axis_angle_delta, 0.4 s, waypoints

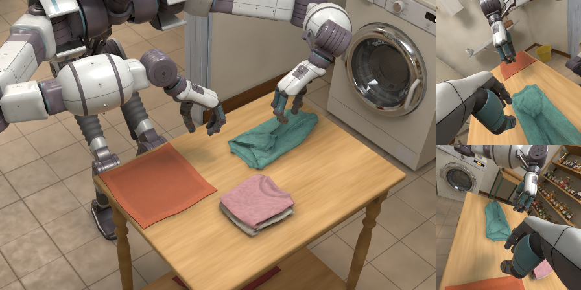R 596 25 940, 0 0 -100, 45 90 0, 30, tips 21 33 154, 30 83 155, 6 84 155. L 676 278 945, 0 0 -100, -9 100 0, 30, tips 21 -33 153, 30 -83 155, 6 -83 154. Base. Camera 1744 -700 2073, -62 42 -66, 54 84 3

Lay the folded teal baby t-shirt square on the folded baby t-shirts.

right position: 0.0 0.1 0.0; rotation: -0.89 -0.45 -0.03 0.1; thumb: 0.0 0.0 0.0; index: 0.0 0.0 0.0; middle: 0.0 0.0 -0.1
left position: 0.0 0.1 0.0; thumb: 0.0 0.0 0.0; index: 0.0 0.0 0.0; middle: 0.0 0.0 0.0
base: 1.2 -2.9 0.7
